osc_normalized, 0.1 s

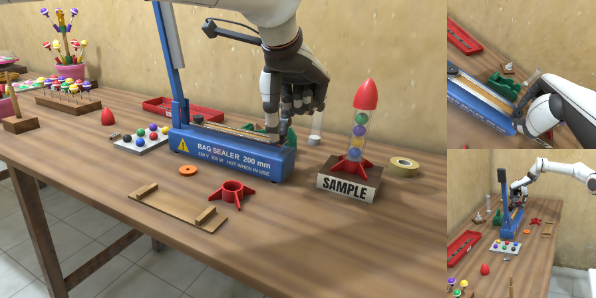R 642 -406 104, 0 0 -100, 100 -5 0, 15, tips 21 40 177, 23 89 178, 10 63 99, -14 58 89, -31 58 80. Base. Camera 59 -600 344, 79 45 -42, 49 -87 0

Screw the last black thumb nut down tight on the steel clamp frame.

[0.000, 0.000, 0.000, 0.000, 0.000, 0.000, 0.83, -0.039, 0.020, 0.001, 0.037, -0.019, 0.001, 0.000, 0.000, 0.000, 0.000, 0.000, 0.000, 0.000, 0.000, 0.000, 0.000, 0.000, 0.000]
